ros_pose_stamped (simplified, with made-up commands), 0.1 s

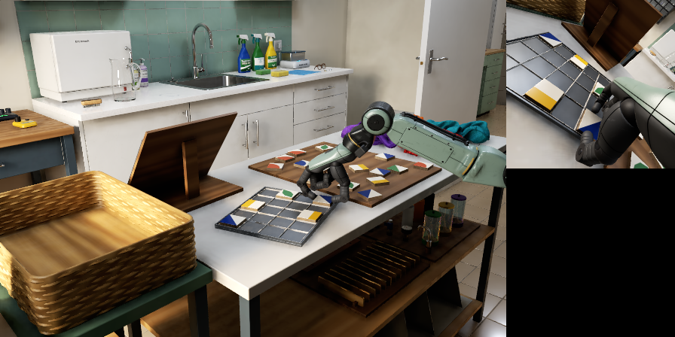R 461 307 12, 0 0 -100, 85 53 0, 26, tips 22 25 129, 22 86 131, 8 54 76, -14 51 67. Base. Camera -402 1029 488, 82 -48 -32, -51 -86 -2
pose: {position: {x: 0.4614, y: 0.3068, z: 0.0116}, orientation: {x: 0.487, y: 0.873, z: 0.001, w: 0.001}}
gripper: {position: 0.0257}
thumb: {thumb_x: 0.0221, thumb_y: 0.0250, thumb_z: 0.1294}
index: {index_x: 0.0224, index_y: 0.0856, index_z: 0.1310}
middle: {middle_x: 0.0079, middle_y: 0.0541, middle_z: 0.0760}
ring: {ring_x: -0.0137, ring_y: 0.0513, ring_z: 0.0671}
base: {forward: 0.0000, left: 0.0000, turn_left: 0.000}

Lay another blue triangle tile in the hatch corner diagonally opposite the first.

pose: {position: {x: 0.4617, y: 0.3071, z: 0.0119}, orientation: {x: 0.487, y: 0.873, z: 0.001, w: 0.001}}
gripper: {position: 0.0103}
thumb: {thumb_x: 0.0221, thumb_y: 0.0301, thumb_z: 0.1274}
index: {index_x: 0.0235, index_y: 0.0786, index_z: 0.1285}
middle: {middle_x: 0.0079, middle_y: 0.0537, middle_z: 0.0762}
ring: {ring_x: -0.0136, ring_y: 0.0514, ring_z: 0.0670}
base: {forward: 0.0001, left: 0.0000, turn_left: 0.000}
